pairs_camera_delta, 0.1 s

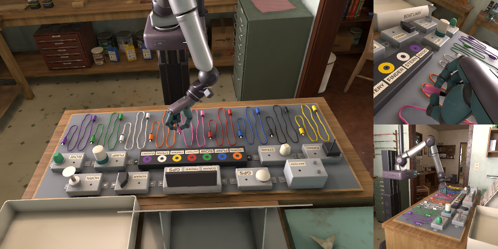R -33 23 1068, -4 93 37, -97 5 -23, 3, tips 18 34 106, 18 58 108, 6 45 63, -10 43 56, -22 42 51. Base. Camera 1708, -6 -73 -68

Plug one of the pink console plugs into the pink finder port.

position x=-4 y=+0 z=-32 rotation rx=+10.4 ry=-20.1 rz=+0.0 grip=-3 thumb thumb_x=+2 thumb_y=+13 thumb_z=-7 index index_x=+3 index_y=-13 index_z=-8 middle middle_x=+0 middle_y=-1 middle_z=+0 ring ring_x=+0 ring_y=+0 ring_z=+0 little little_x=+1 little_y=-1 little_z=+0 | base forward=+0 left=+0 turn_left=+0.0
